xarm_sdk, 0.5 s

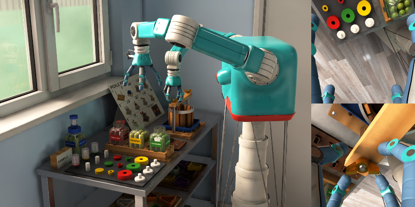R 354 -282 198, 0 0 -100, -85 53 0, 54, tips 0 -34 123, 34 0 123, 0 34 123, -33 0 123. L 479 104 369, 0 0 -100, 0 -100 0, 126, tips 0 73 123, 73 0 123, 0 -73 123, -73 0 123. Base. Camera 346 1711 732, 5 -96 -27, -100 -5 -1
right.set_servo_cartesian([354.4, -282.4, 198.2, 180.0, -0.3, -122.2])
right.set_gripper_position(363)
right.move_thumb(0.0, -33.7, 123.4)
right.move_index(33.9, 0.0, 122.8)
right.move_middle(0.0, 33.5, 122.9)
right.move_ring(-33.4, 0.0, 123.0)
left.set_servo_cartesian([478.9, 104.2, 369.5, 180.0, 0.1, 0.0])
left.set_gripper_position(850)
left.move_thumb(0.0, 72.7, 123.1)
left.move_index(72.8, 0.0, 123.1)
left.move_middle(0.0, -72.8, 123.1)
left.move_ring(-72.8, 0.0, 123.1)
base.move(0.0, 0.0, 0.0)

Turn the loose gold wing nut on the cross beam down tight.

right.set_servo_cartesian([354.3, -282.2, 198.3, 179.9, -0.3, -122.4])
right.set_gripper_position(150)
right.move_thumb(0.0, -15.4, 123.5)
right.move_index(19.6, 0.0, 122.9)
right.move_middle(0.0, 17.8, 123.0)
right.move_ring(-17.6, 0.0, 123.2)
left.set_servo_cartesian([479.0, 104.3, 369.4, 180.0, 0.0, 0.0])
